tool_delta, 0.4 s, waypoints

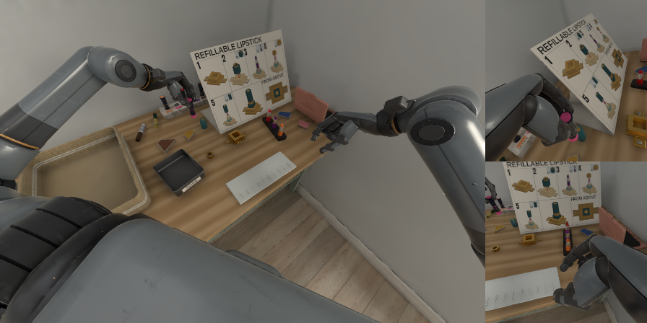R 221 339 312, -55 82 -15, -9 13 99, 17, tips 17 23 124, 26 69 125, 6 44 75, -13 41 66. L -183 329 499, 35 93 9, -17 16 -97, 14, tips 17 -31 123, 25 -60 125, 6 -62 125, -14 -43 56. Base. Head 22 54. Camera 491, 0 81 59, 100 0 0

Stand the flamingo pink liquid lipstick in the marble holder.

R500501500500500500501t500501500i500500500m500500499r500500500 L384405496522488468487t501486496i500506498m500508497r500500500 E500500
